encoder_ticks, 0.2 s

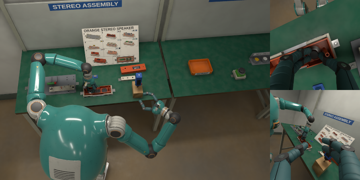R joints 14 41 75 122 137 -93 31, 291 -374 245, 48 87 -7, 80 -41 43, 35, tips 0 -26 145, 12 25 146, -12 25 146. L joints 127 48 -91 111 -75 74 168, 412 19 35, -11 -3 -99, 15 99 -5, 16, tips 0 17 146, 12 -17 147, -12 -17 146. Torso joints 346. Base. Camera -468 -360 1591, 51 3 -86, 14 -99 5
2212,2511,2906,3438,3609,987,2400,35,0,-26,145,12,25,146,-12,25,146,3498,2593,1013,3309,1200,2893,3957,16,0,17,146,12,-17,147,-12,-17,146,346,0,0,2048

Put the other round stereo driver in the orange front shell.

2212,2511,2906,3438,3609,987,2400,35,0,-26,146,12,26,147,-12,26,147,3510,2599,1024,3309,1216,2906,3954,16,0,18,146,12,-17,146,-12,-16,146,346,0,0,2048
